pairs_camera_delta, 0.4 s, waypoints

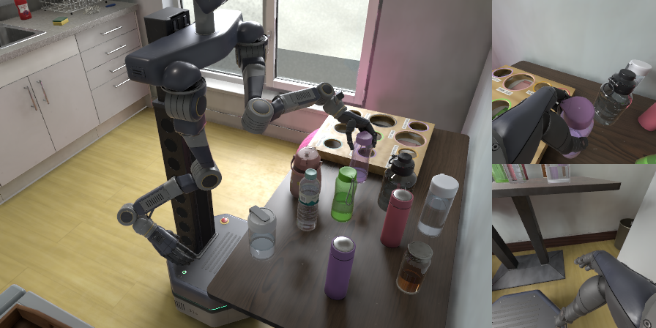R -223 302 1434, 51 42 75, 58 47 -66, 96, tips 15 -12 123, 21 106 124, 4 106 125, -13 107 122, -28 104 102. L 418 -67 1416, 12 99 -12, -99 11 -10, 61, tips 15 -10 124, 21 -85 125, 3 -85 125, -13 -80 122, -27 -81 109. Base. Camera 1692, -3 -81 -59

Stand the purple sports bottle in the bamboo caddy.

L: position x=+14 y=-69 z=-41 rotation rx=-0.5 ry=-1.2 rz=-0.5 grip=-15 thumb thumb_x=+1 thumb_y=-21 thumb_z=-3 index index_x=+0 index_y=+12 index_z=-1 middle middle_x=+1 middle_y=+9 middle_z=-1 ring ring_x=+0 ring_y=+2 ring_z=+0 little little_x=+0 little_y=+0 little_z=+0
